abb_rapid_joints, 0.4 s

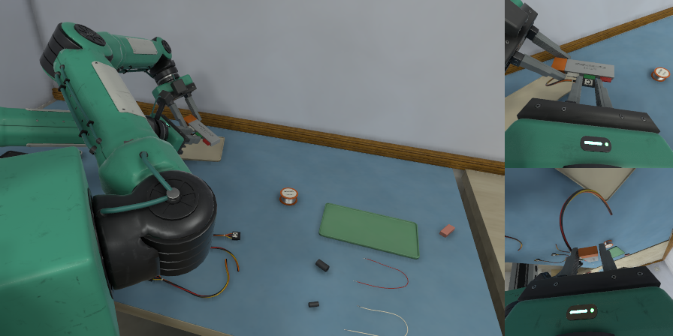R joints 108 -12 127 60 24 91 132, 640 -439 159, -54 -28 -79, 32 -94 11, 39. L joints 93 -18 -104 72 -141 29 51, 564 -419 155, 43 -78 -45, -90 -35 -26, 25. Torso joints 579. Camera -286 -185 657, 74 -37 -57, -42 -91 4
T_ROB_R: MoveAbsJ [107.9,-12.2,127.1,59.5,23.7,91.0,132.0], vmax, fine, tool0;
T_ROB_R: g_MoveTo 39.4;
T_ROB_L: MoveAbsJ [93.0,-18.3,-103.8,72.0,-141.2,29.4,51.2], vmax, fine, tool0;
T_ROB_L: g_MoveTo 25.4;
Set_torso [578.7];

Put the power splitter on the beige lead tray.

T_ROB_R: MoveAbsJ [112.0,-12.9,129.2,65.0,26.1,84.6,130.7], vmax, fine, tool0;
T_ROB_L: MoveAbsJ [93.0,-18.3,-103.8,71.9,-141.1,29.3,51.1], vmax, fine, tool0;
T_ROB_L: g_MoveTo 0.0;
